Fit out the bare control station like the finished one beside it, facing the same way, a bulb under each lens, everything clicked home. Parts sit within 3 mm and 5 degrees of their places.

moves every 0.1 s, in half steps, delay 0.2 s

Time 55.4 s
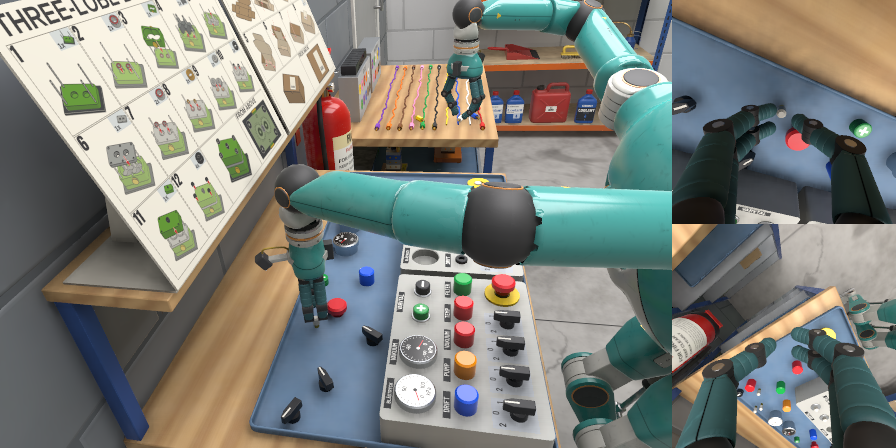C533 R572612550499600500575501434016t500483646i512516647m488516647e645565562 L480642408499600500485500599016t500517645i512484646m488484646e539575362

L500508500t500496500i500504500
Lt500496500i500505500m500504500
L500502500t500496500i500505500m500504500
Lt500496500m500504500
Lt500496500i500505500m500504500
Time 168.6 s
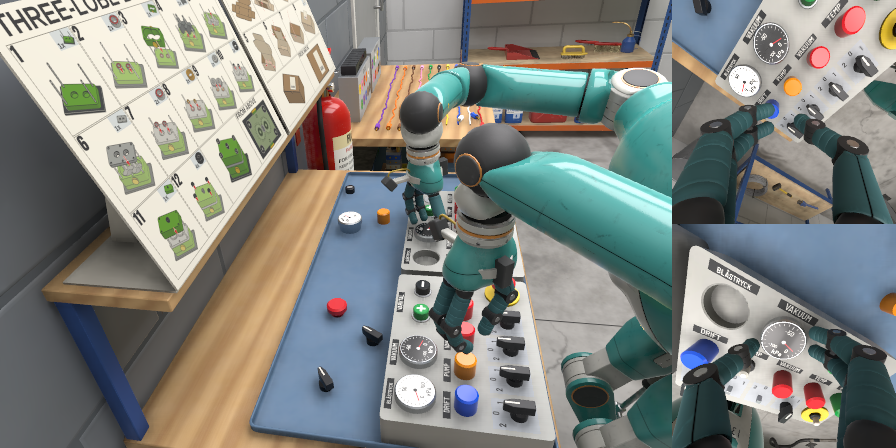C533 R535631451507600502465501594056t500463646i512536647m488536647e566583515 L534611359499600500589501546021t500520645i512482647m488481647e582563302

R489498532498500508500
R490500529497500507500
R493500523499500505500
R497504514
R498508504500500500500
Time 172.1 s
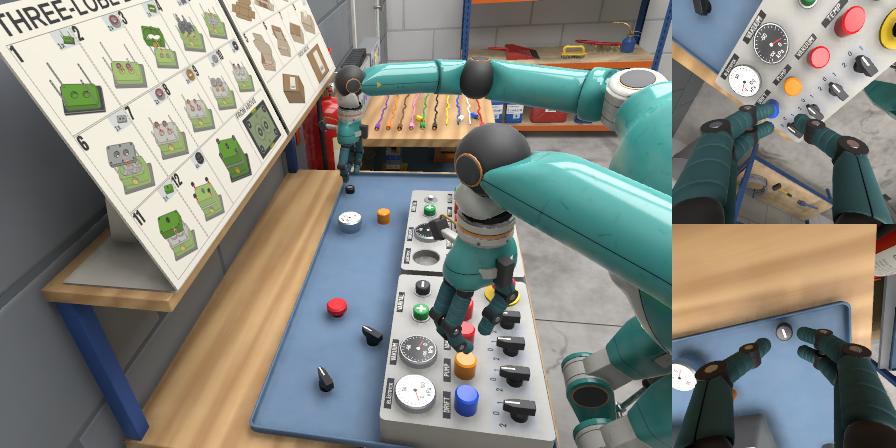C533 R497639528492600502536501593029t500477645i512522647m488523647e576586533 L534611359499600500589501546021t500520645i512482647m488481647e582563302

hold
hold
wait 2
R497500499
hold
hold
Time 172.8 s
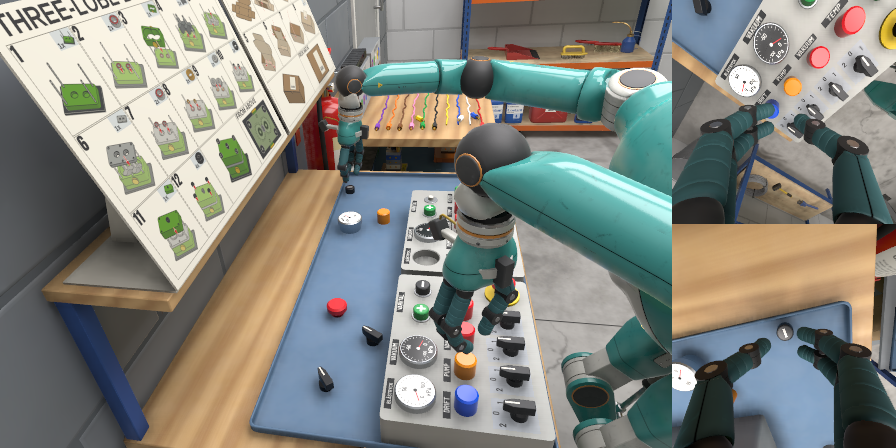C533 R497639527491600503536500593029t500477645i512522647m488523647e577586534 L534611360499600500589501546021t500520645i512482647m488481647e582563302

hold
R500520500
R499538498499502498500
R499542498
R499534498500500500500t500504500i500495500m500496500
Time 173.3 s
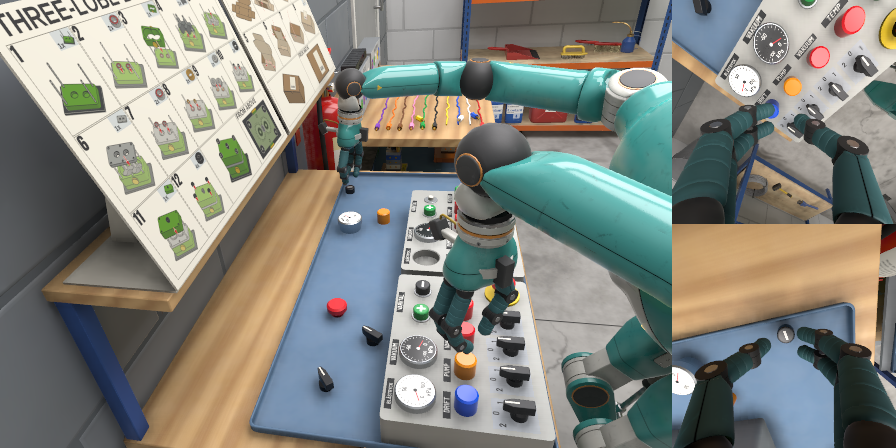C533 R497642527492600503536500593029t500477645i512522647m488523647e576586533 L534611359499600500589501546021t500520645i512482647m488481647e582563302

R500524500i500494500m500495500
R500512500t500505500m500495500
Rt500505500i500494500m500495500
Rt500504500i500494500m500495500
Rt500501500i500499500m500499500
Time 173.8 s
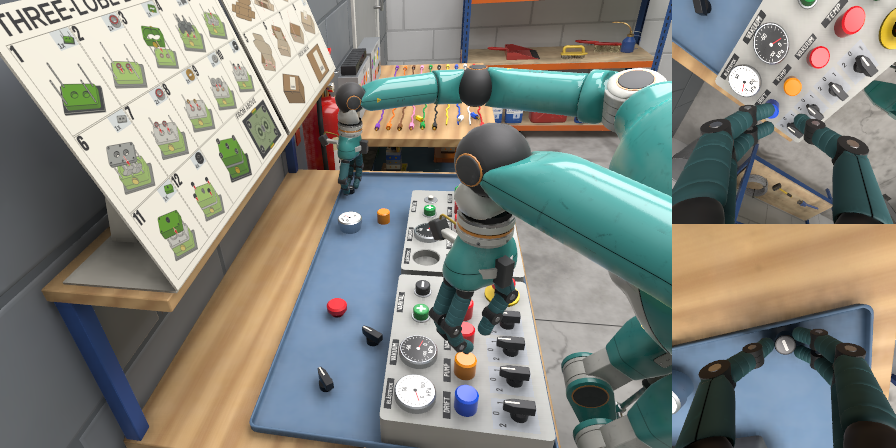C533 R497648527492600503536500593020t500481645i512517647m488518647e576590533 L534611360499600500589501546021t500520645i512482647m488481647e582563302

R500502500t500504498i500497498m500497498
Rt500506497i500496497m500497498
Rt500506498i500496498
Rt500506498i500495498m500495499
Ri500495499
R503498498500498500500
R515488486500488500500
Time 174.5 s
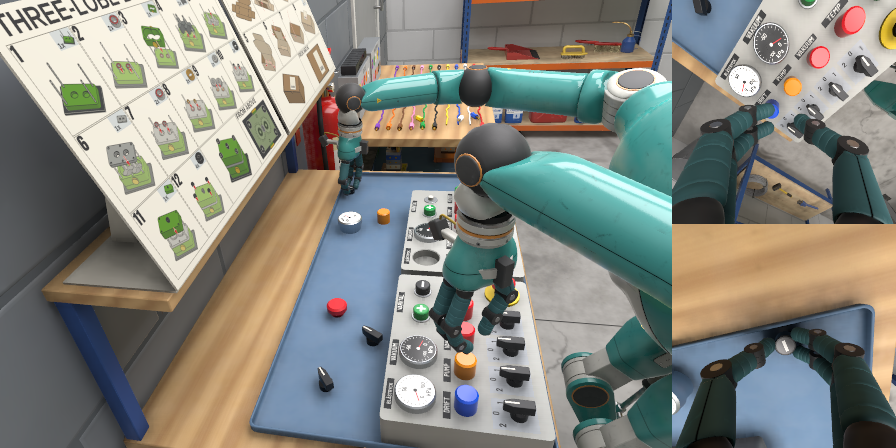C533 R497648527492600503536500593017t500482645i512516646m488517646e576590533 L534611359499600500589501546021t500520645i512482647m488481647e582563302

R530474473499476498500
R556450453501454497500
R577434433501434497500
R588432424501422497500
R589440423500418496500
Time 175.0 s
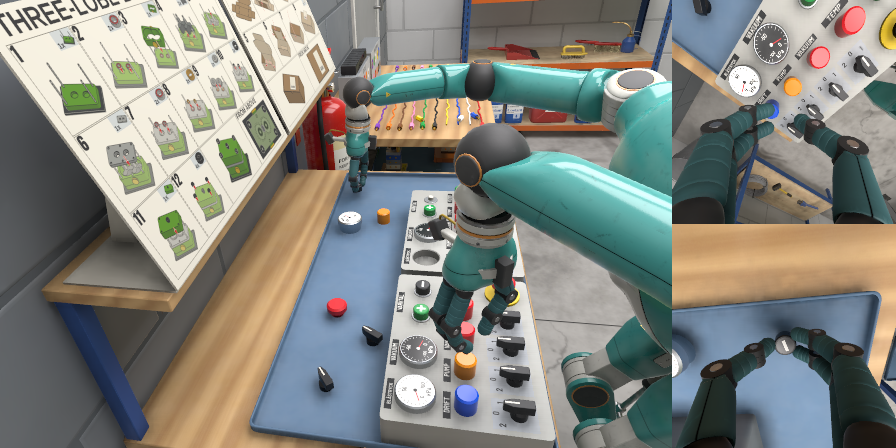C533 R504642520493600501517500599017t500482645i512515647m488517647e581587538 L534611360499600500589500546021t500520645i512482647m488481647e582563302

R589460423498416497500
R588480422498416497500
R587494423498418497500
R582498427496426498500e510498508
R564500443496444498500e505496504
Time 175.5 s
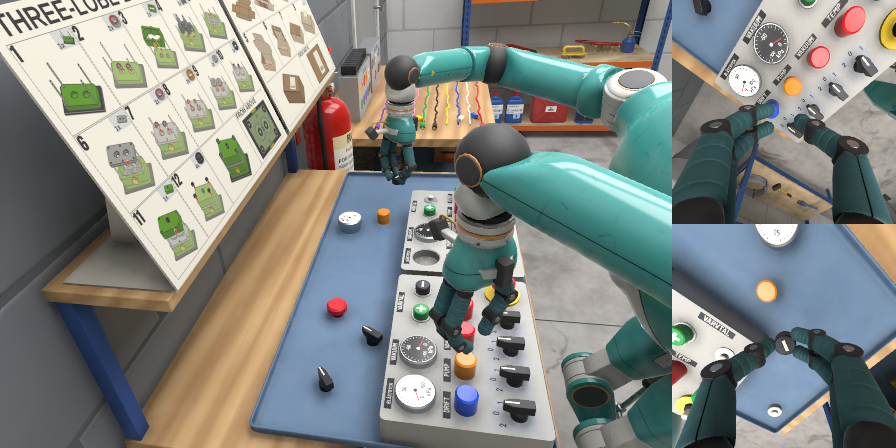C533 R528629499495600497444500583017t500482645i512515647m488517647e589582546 L534611359499600500589500546021t500520645i512482647m488481647e582563302

R540500462497464499500
R519504481
R506508494499496498500
hold
hold
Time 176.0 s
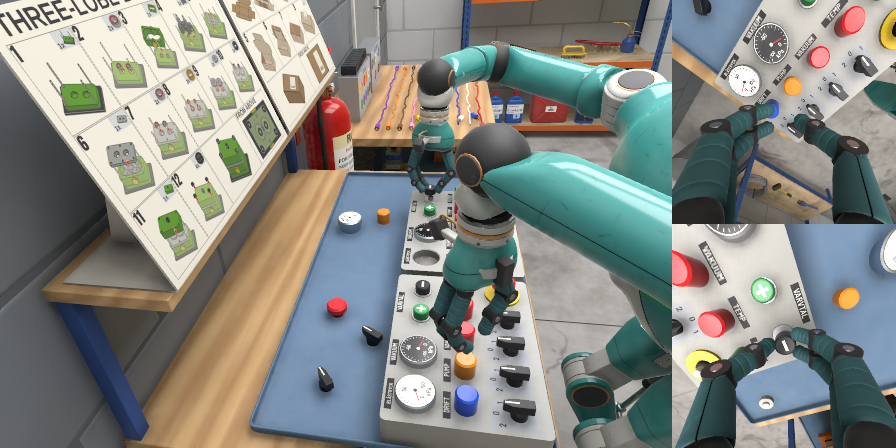C533 R543629486497600494413501550017t500482645i512515647m488517647e590581547 L534611359499600500589501546021t500520645i512482647m488481647e582563302

hold
R502502499501500502500
R501504497502500503500
R501508497
R500512500
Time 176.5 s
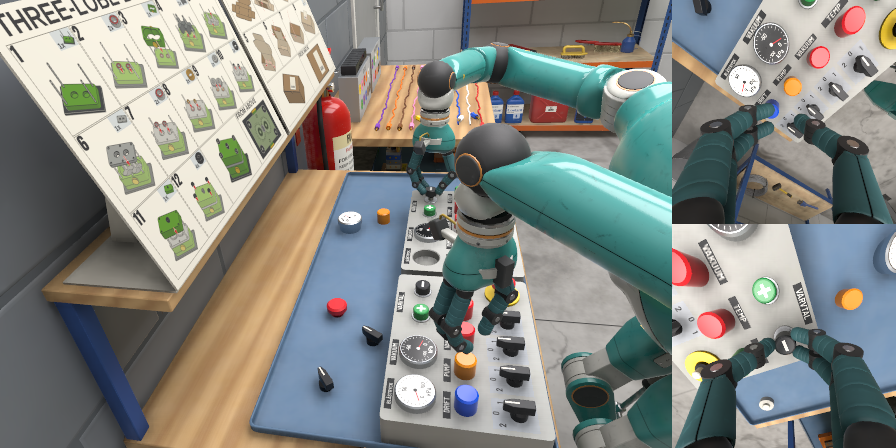C533 R543630485497600494413501549017t500482645i512515647m488517647e590582547 L534611360499600500589501546021t500520645i512482647m488481647e582563302

R500512500
R500510500
hold
hold
hold
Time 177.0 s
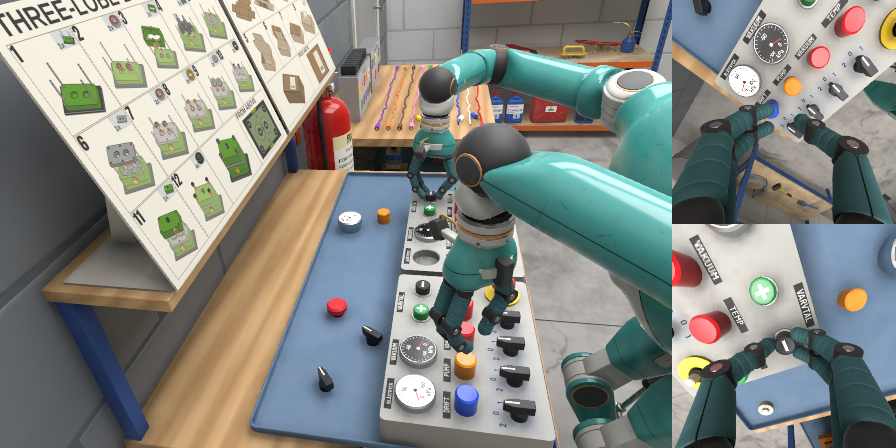C533 R543633485497600494413500550017t500482645i512515647m488517647e590583547 L534611360499600500589501546021t500520645i512482647m488481647e582563302

R500504500t500514495i500489496m500489496
R500508500t500526487i500479491m500480491
R500514500t500535479i500472486m500472486
R500520500
R500526500
R499530503m500472487
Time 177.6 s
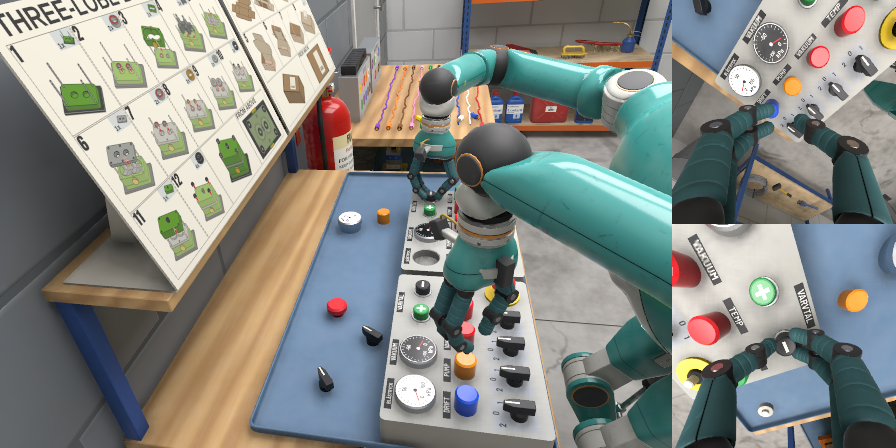C533 R543634485496600494413500550013t500484644i512513646m488516646e590583548 L535611359499600500589501546021t500520645i512482647m488481647e582563302

R499530503m500472487
hold
hold
R499512503501500497500t500518492i500486495m500485495
R499500503t500501500i500499500m500499500
R498498501t500499500i500501500m500501500
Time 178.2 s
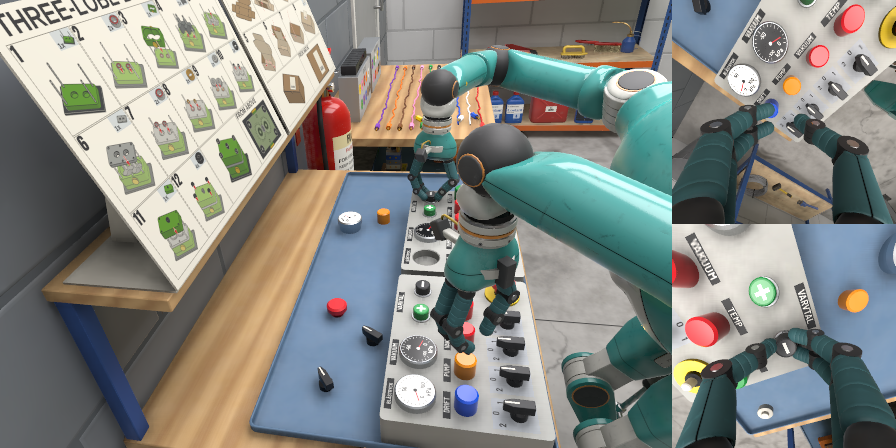C533 R543634485495600494413499550013t500484644i512513645m488516645e590584548 L535611359499600500589501546021t500520645i512482647m488481647e582563302

R498496501i500500499
R494478501t500500499i500501499m500501500
R480462502502502499500t500499499i500502499m500502500
R453466507t500494500i500509500m500506500
R426488509503502498500i500509501m500507500
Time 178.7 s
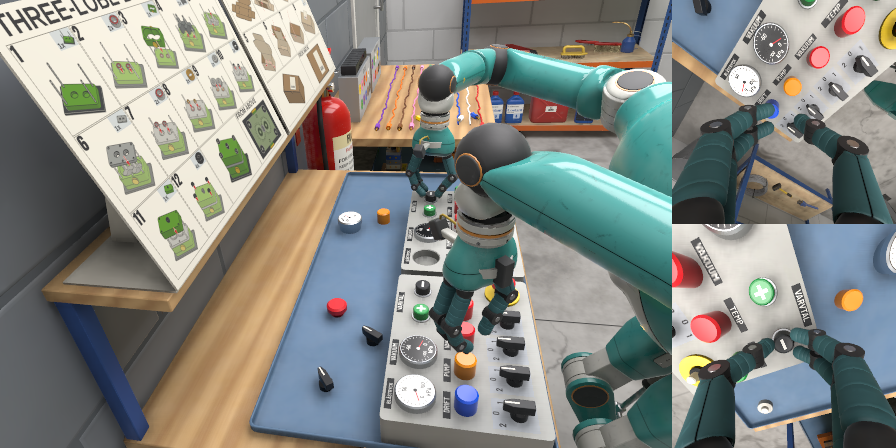C533 R542630485496600495413499550018t500482644i512515645m488517646e590583547 L534611360499600500589501546021t500520645i512482647m488481647e582563302

R407524512505502497500t500495501i500508501
R405556513507502496500t500497501m500503501
R427562511
R453548507503502501500
R477526504
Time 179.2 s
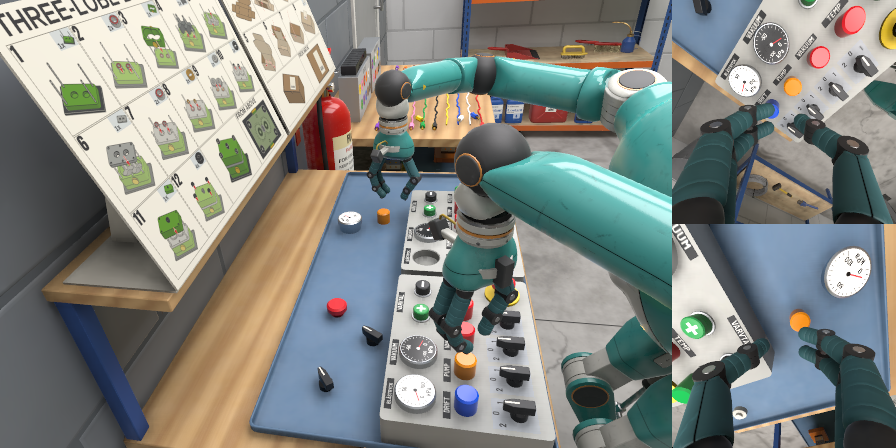C533 R520635488500600499414501552032t500475645i512524646m488524646e579585537 L534611359499600500589501546021t500520645i512482647m488481647e582563302

hold
R500502500
hold
R500502500
R502514499
R503526498e501504502
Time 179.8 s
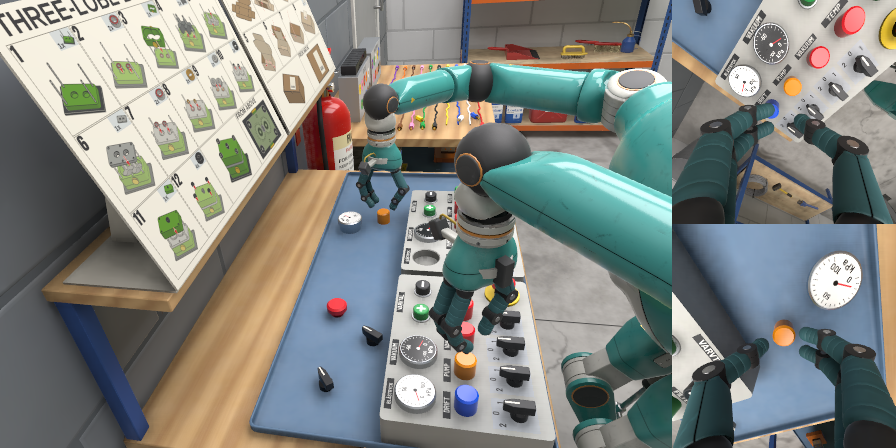C533 R516640489499600500415500552033t500475645i512524646m488525647e577588534 L534611360499600500589501546021t500520645i512482647m488481647e582563302

R502530499
R500524500t500503501i500497501m500495500
R502518499t500504501i500496501
R499508498t500505500i500496500m500494500
R500504500t500506500i500494500m500494500
